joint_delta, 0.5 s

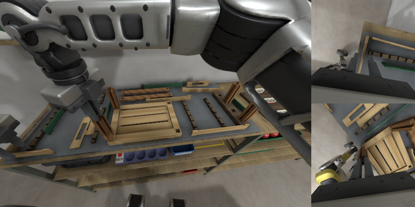R joints 111 -22 -90 72 -70 89 14, 300 196 191, 0 0 -100, 98 -18 0, 9. L joints 109 116 -108 129 -107 99 114, 221 486 75, -4 19 -98, 98 19 0, 29. Torso joints 410. Base. Camera 122 7 426, 71 6 -70, 8 -100 0

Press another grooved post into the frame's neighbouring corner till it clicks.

R500501501501495496492491 B500500500
